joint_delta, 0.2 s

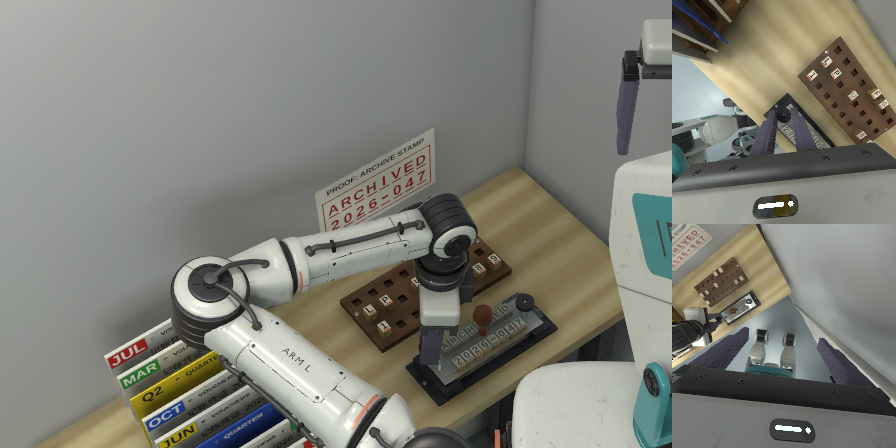R joints 145 0 -119 52 149 -107 46, 439 -32 1188, 0 0 -100, 0 -100 0, 128. L joints 112 59 -112 124 96 -87 158, 368 267 855, -1 10 -100, 100 8 0, 26. Torso joints 269. Camera -490 201 2149, 63 13 -76, 10 -99 -9

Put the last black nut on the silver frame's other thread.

L498494501500500502505474
